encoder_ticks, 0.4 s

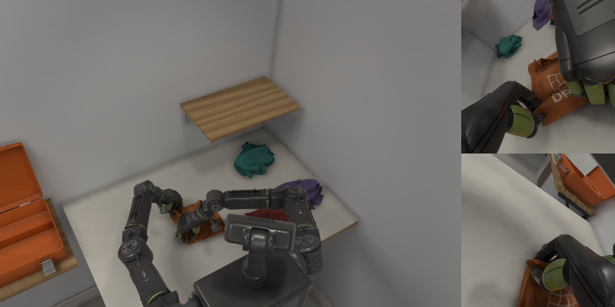R joints 66 35 -78 101 76 -54 -10, 459 -30 16, 1 0 -100, 32 95 1, 3, tips 16 43 121, 21 61 126, 4 61 125, -13 58 121, -28 57 109. L joints 75 2 -75 36 101 -65 -61, 600 -37 22, 0 -1 -100, -9 100 -1, 1, tips 18 -43 121, 23 -60 126, 5 -59 125, -13 -54 122, -28 -56 109. Torso joints 365. Base. Camera -413 395 1429, 59 -41 -70, -53 -85 5
2794,2451,1156,3194,2909,1437,1933,3,16,43,121,21,61,126,4,61,125,-13,58,121,-28,57,109,2899,2070,1195,2455,3202,1313,1357,1,18,-43,121,23,-60,126,5,-59,125,-13,-54,122,-28,-56,109,365,0,0,2048

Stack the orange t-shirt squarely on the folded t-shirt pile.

2848,2456,1172,3215,2948,1357,1958,0,19,67,109,20,41,118,5,51,121,-12,53,120,-27,56,109,2919,2103,1214,2537,3195,1314,1423,0,20,-68,108,20,-40,117,5,-50,121,-13,-53,122,-28,-55,109,365,0,0,2048
